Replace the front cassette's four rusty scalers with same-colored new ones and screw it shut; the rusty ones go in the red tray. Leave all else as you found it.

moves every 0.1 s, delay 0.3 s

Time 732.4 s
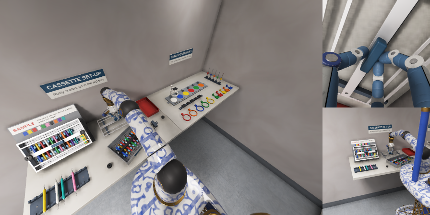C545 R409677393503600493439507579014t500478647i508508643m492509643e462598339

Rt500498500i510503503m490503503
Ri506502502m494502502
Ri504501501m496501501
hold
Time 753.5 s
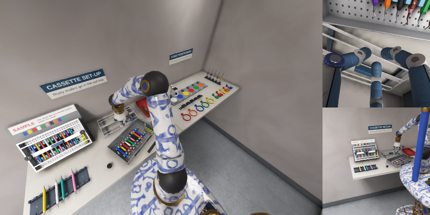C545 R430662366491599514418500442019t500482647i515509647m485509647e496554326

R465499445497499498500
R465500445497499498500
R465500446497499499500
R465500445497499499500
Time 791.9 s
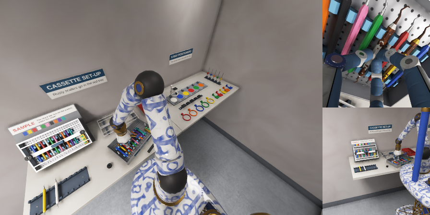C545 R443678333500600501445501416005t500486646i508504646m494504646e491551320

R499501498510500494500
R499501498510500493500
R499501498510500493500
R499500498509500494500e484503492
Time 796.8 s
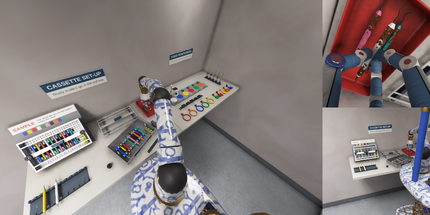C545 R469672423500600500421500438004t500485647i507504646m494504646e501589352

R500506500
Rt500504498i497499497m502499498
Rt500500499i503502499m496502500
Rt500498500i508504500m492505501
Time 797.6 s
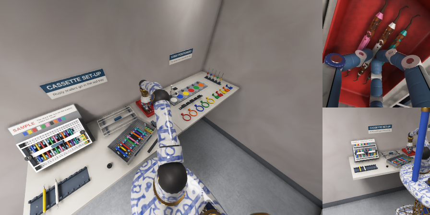C545 R468679424500600500421500438008t500485646i509505645m491505646e500592353

R500488500
R500475499
R496465493
R491463486e504475490
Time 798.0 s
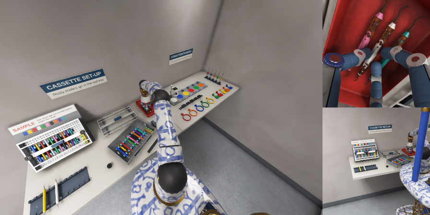C545 R468679424500600500421500438018t500483646i515508647m486508646e500592353

R481471472499501500500e502469486
R473483460
R467493451
R465498448
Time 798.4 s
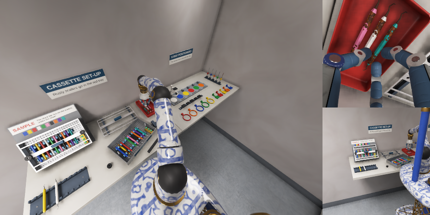C545 R467666421500600501421501438019t500483646i515509647m486508646e501584350

R465500447
R464500446
R464499446
R464499446
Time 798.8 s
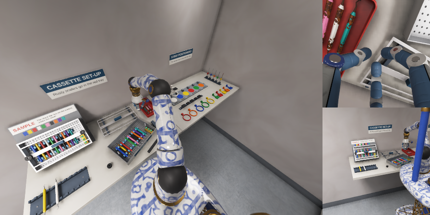C545 R454662402500600500421501439019t500483646i515509647m485508646e499570341

R464499447
R464500446
R464500446
R464499446
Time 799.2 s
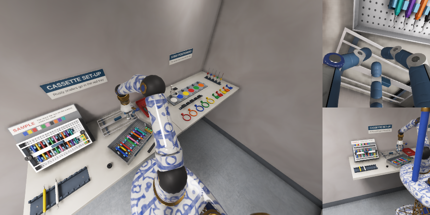C545 R439662379501600501421501439019t500483646i515509647m485508646e493561332

R464499447499499501500
R464500447
R465500447
R464500446e478502485
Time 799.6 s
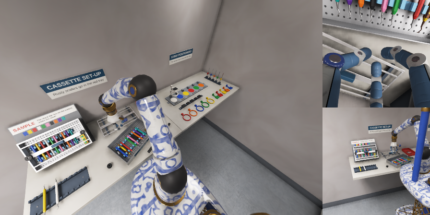C545 R424662357501600500421501439019t500483646i515509647m485508646e484557324

R464500446e477505485
R464500447e475506484
R464499446
R464499446
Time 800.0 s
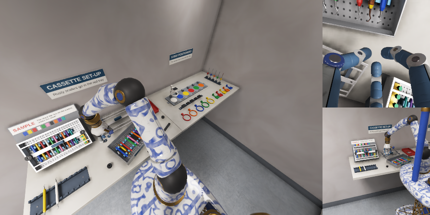C545 R409662334500600500421500438019t500483646i515509647m485508646e475556317

R464500446
R464500447
R465500447
R465500446
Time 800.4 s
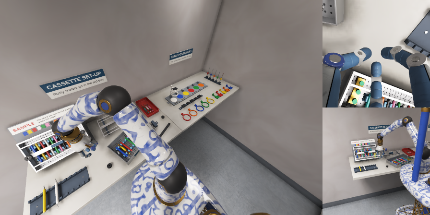C545 R393662312500600500421500438019t500483646i515509647m485508646e464559309

R465500447
R466500449
R471501456
R477503464
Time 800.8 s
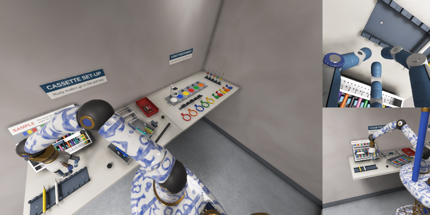C545 R378662289500600500421500438019t500483646i515509647m485508646e451565299

R485509477
R492513488
R497510496
hold
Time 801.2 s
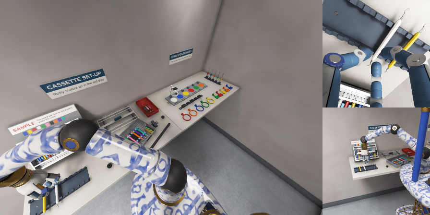C545 R366662271500600500421500438019t500483646i515509647m485508646e441574288

hold
hold
hold
R500509501
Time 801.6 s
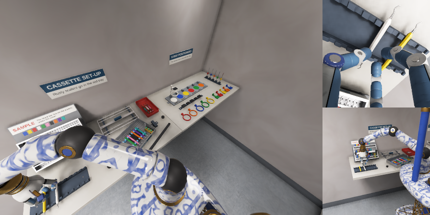C545 R364666267500600500421500438019t500483646i515509647m485508646e438578286

R499517501
R499518501
R500514501
R500511500
R500510500
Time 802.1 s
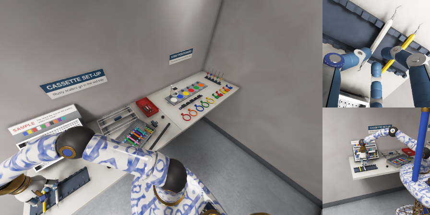C545 R364670268500600500421500438019t500483646i515509647m485508646e438579286

R500510500
R501509500
R500505500
R500502500
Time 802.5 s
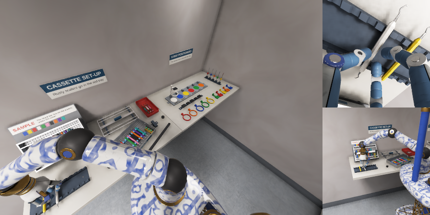C545 R363675268500600500421500438019t500483646i515509647m485508646e436582286

hold
Rt500503500i497499500m502499500
Rt500505500i496498500m504498500
Ri495497500
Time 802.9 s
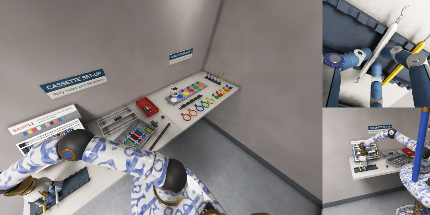C545 R363678268500600500421500438019t500483646i515509647m485508646e436583287

Rt500499500i495497500m504497500
Ri494496499m500499499
Ri494496499
Rt500506498i497497498m504497498
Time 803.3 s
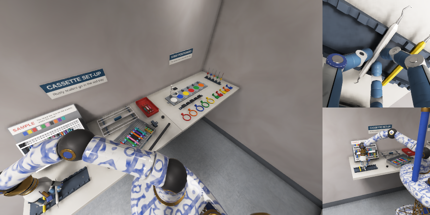C545 R363678268500600500421500438015t500485647i513508647m487508647e436583287

Rt500510496i495496496m508495496
Ri496496496
Rt500508497m505495498
Rt500507497i495495496m505496497
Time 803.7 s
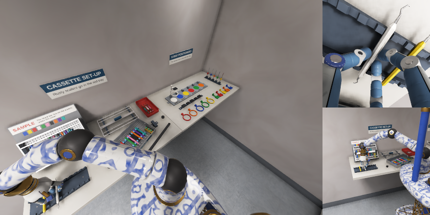C545 R363678268500600500421500438012t500483647i509506647m488507646e436583287

hold
hold
R500496500
R500493500
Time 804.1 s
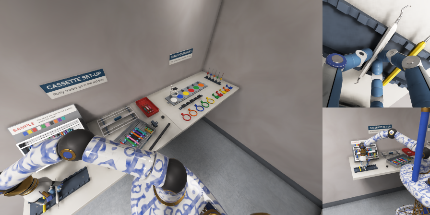C545 R363678268500600500421500438008t500485647i508506646m492506645e436583287

R500490500
R500487500
R501479500
R502471502
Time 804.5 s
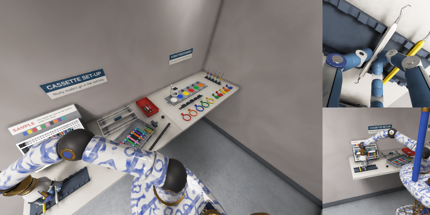C545 R363677268500600500421500438007t500485647i507506645m493506645e436582287

R509471508
R518477515500498499500e517478515
R531487525500496499500
R540495533500495500500
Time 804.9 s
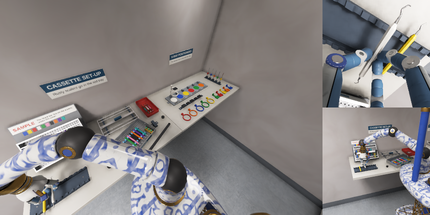C545 R364668268500600500421500438007t500485647i507506645m493506645e438578287

R546499538500495500500
R547499540500495499500
R548499540500495499500
R548500540500494499500
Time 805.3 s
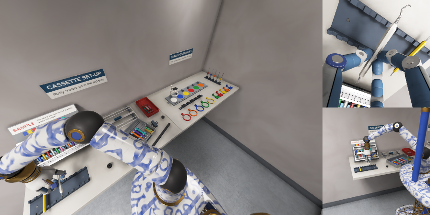C545 R375662277499600500424499435007t500485647i507506645m493506645e448567294

R548500540500494499500
R548500540500494499500
R548499540500494499500
R548499540500494499500
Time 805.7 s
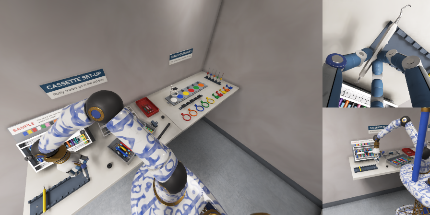C545 R395662294499600500430499429007t500485647i507506645m493506645e463555303

R548499540500495499500
R548500540500495499500
R547500539500495499500
R545501537501495499500
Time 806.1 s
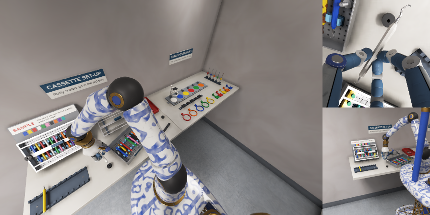C545 R415662311499600500436499423007t500485647i507506645m493506645e479548307

R538504531501495499500
R529510524500496499500
R517515515500498500500
R508517507
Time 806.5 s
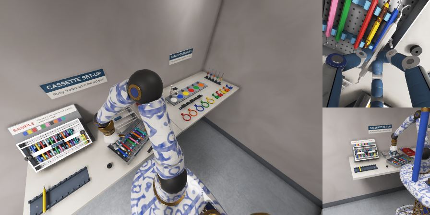C545 R435662327500600500442499418007t500485647i507506645m493506645e492544309

R502511501
R500504500
hold
hold
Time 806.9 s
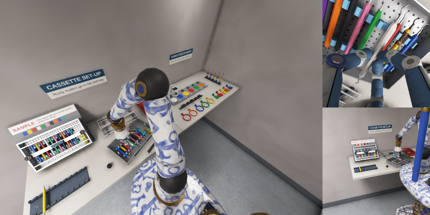C545 R444668334500600499445499416007t500485647i507506645m493506645e495546313

R500507500
R500513501
R499514501500501500500e495507511
R499510500
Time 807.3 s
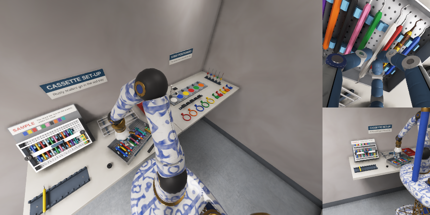C545 R444669334500600500445500416007t500485647i507506645m493506645e494546313

R500508500
R500506500
R500505500
R501504500
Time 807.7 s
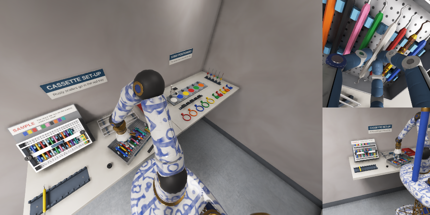C545 R443675334500600500444500417007t500485647i507506645m493506645e492549317

hold
R500501500
hold
hold
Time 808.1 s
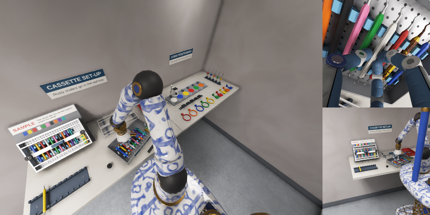C545 R444677334500600500444500417007t500485647i507506645m493506645e491550318

R500499500
Rm503496498
Rt500504498i499497499m500497499
Rt500500499i504501500m495500501
Rt500497499i508503501m492503501
Rt500497500i509503502m492503502
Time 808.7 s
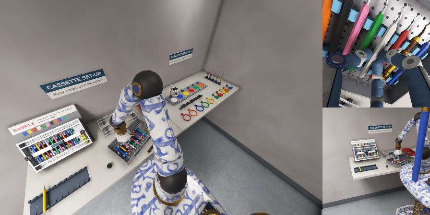C545 R443677334500600500444500417007t500485647i507506645m493506645e491550318

Ri508502502m492502502
Rt500498501i507502502m494502502
Rt500497501i505503501m495502501
Ri504503501m496503501
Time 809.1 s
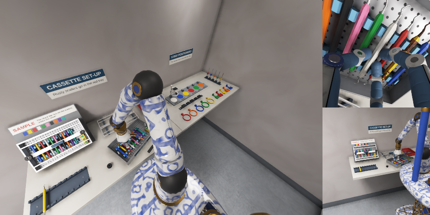C545 R443677334500600500444500417016t500483646i513508646m486508646e491550318

Ri503504501
Rm498503501
R500500500m499503501
R500494500t500496501i501504501
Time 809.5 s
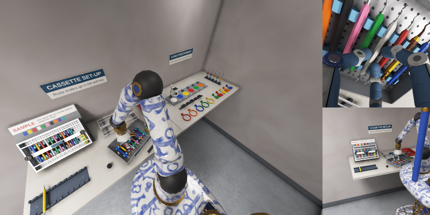C545 R443676334500600500444500417021t500483646i517508646m482508646e491550318

R500485499t500497501i502504501m499503501
R496484493t500504500i496498500m505498500
R491489485
R487496480500499500500i495496499m505497499
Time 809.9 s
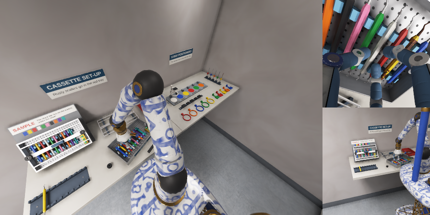C545 R444675334500600500444500417026t500480647i518511647m482511647e492549318

R487499480t500503499i496498498m504497498
R491500485t500506497i493496496m508495496
Rt500501499i498499499m502499499
Rt500503499i496498499m504498498
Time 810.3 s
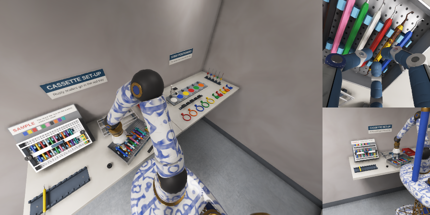C545 R440671328500600500445500416016t500485647i514508647m486508647e491547313

Ri497498499m503498499
hold
R500503500t500496502i503502503m496502503
R500510500
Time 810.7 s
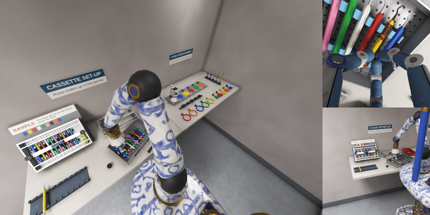C545 R438671325500600500445500416007t500488645i510506644m491505644e490547312

R500513499i504502502m495503502
R500512499
R501509500
R501506500
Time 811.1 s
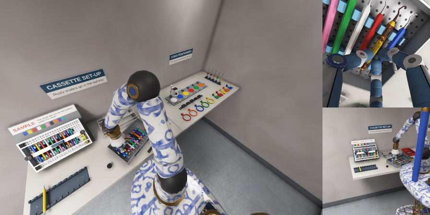C545 R438674325500600500445500416011t500486646i511507647m489506646e489547313

R500505500
R500505500
R500506500500500499500
R500507500
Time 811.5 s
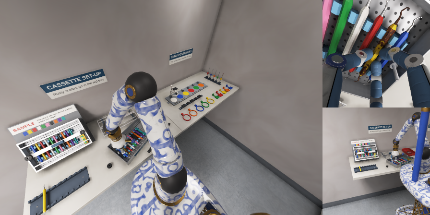C545 R438677325500600500445500416013t500486646i513507646m488507646e486549315

R500508500i501502502
Rm499502502
Rt500497502
Ri502503502m498503502
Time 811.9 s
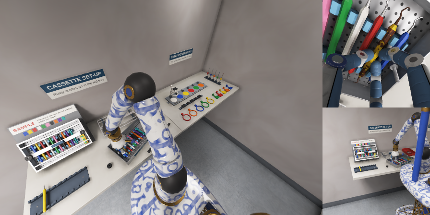C545 R438678325500600500445500416011t500487646i512506645m488506645e485550316

hold
Rt500497501i497499501m503499501
Rt500498501
hold
Ri496499500m504499500
Ri495498500m505498500
hold
R501507501i495498500m505498500
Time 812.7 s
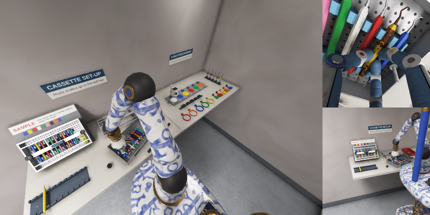C545 R438678325500600500445500416009t500486646i511505647m489505647e485550316

Ri494498499m506498499
Ri493498499m507498499
Rt500503499i493498497m507498497
Rt500505498i491496495m510496495
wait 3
R500505500
R499504498
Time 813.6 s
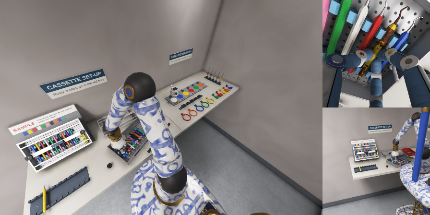C545 R438678325500600500445500416006t500486646i508505646m492505647e485550316

R499503498503500497500m507495496
R499502497507500495500
R498502497509500494500
R499502498510499494500
R499501498510499494500
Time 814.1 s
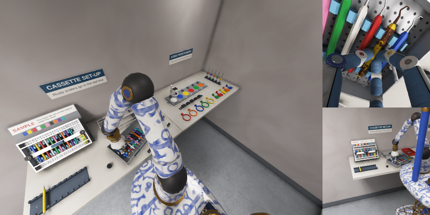C545 R438678324503600503445504416005t500486646i506504646m493504646e484550314

R499501498510500493500
R499501498510500493500
R499500498509500494500
R499499498506500496500
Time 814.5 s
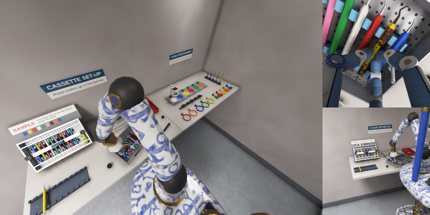C545 R437677324511598517447520418004t500485647i506503646m493503646e477549307

R500498499502500498500
R501497500496500502500
R501496501492500505500
R501496501494500505500
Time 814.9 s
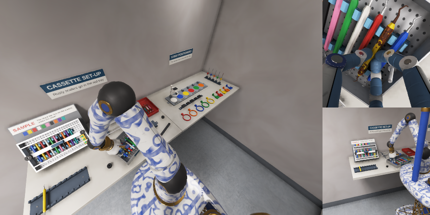C545 R437677324517595527448532420004t500485647i506503646m493503646e472550303

R500498501
hold
hold
R500497500
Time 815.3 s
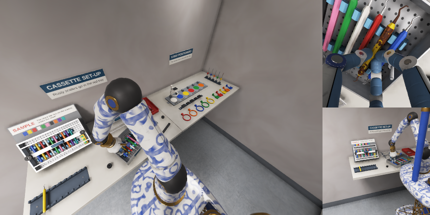C545 R437675324512597519447523418004t500485647i506504646m493504646e476548305

R500494500
R500489500
R501484501
R501476504
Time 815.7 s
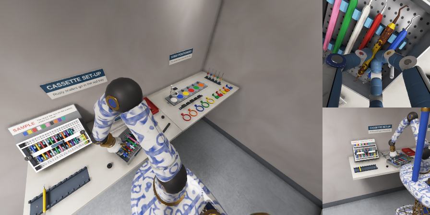C545 R437675324512597519447523418004t500485647i506504646m493504646e477548304

R503472508499501500500
R507478522498503501500
R511489537498504502500
R514496551498505502500
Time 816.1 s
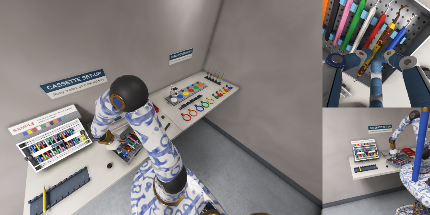C545 R438667325512597519447523418004t500485647i506504646m493504646e481545302

R517499559498505503500
R519500562498505503500
R519500562498506503500
R519500562498506503500
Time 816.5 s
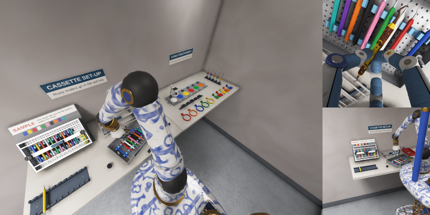C545 R442662341511598515441519421004t500485647i506504646m493504646e488544305

R519500563497506503500
R519500563497506503500
R518500562498506503500
R518501561498506503500
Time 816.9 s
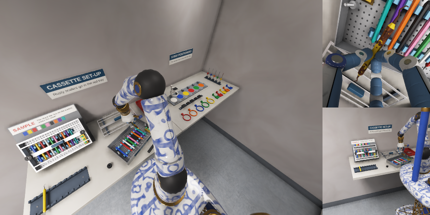C545 R450662367507599510434512426004t500485647i506504646m493504646e493549317

R518501561498506502500
R518500562498506502500
R517500559498506502500
R515501552498505502500
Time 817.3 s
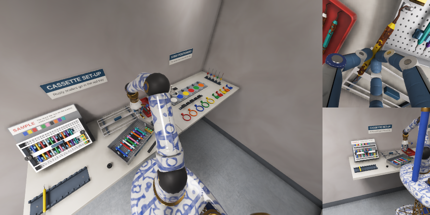C545 R458662393504600504428506431004t500485647i506504646m493504646e497559332

R512503542499504502500
R508508527
R504512514501501500500
R501509505
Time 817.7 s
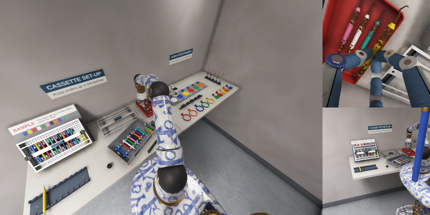C545 R465662416501600500422500437004t500485647i506504646m493504646e499575345

R499503502
hold
hold
R500500499
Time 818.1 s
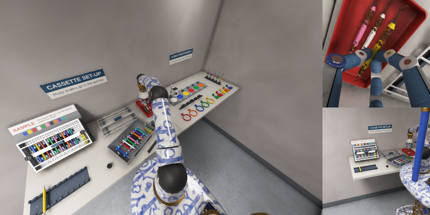C545 R467666422500600500421500438004t500485647i506504646m493504646e498584350

hold
R500504500
R500512500
R501519500
